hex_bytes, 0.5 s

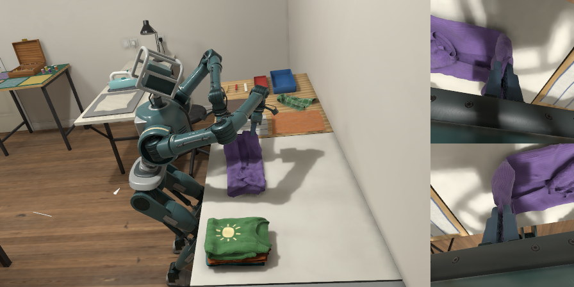R 65 807 1404, -25 97 1, -3 1 -100, 5. L -59 809 1407, 10 99 -1, 2 1 100, 6. Base. Camera 950, -7 51 86, 99 14 0

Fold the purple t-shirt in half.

800800800800800800FFF800800800800800800EFD801793800
